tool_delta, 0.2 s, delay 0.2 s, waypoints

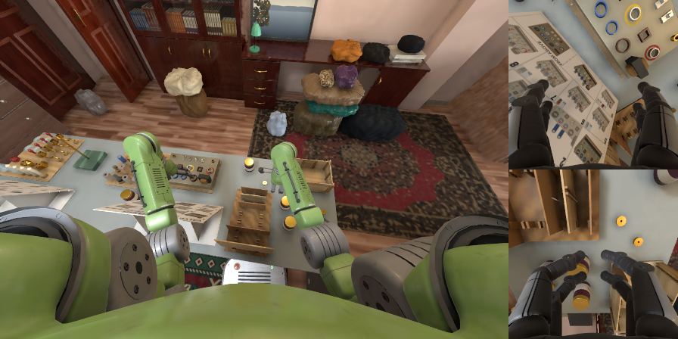R 109 738 361, 1 100 -1, 14 1 99, 22, tips 18 -19 146, 18 19 146, -18 19 146, -18 -19 146. L -344 659 333, 0 100 0, 75 0 66, 126, tips 18 74 147, 18 -74 147, -18 -74 147, -18 74 147. Base. Camera 878, 0 85 52, 100 0 0

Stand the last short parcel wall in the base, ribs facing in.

R598462515501502499501t500500500i500500500m500501500r500500500 L500500500500500501500 B500500500
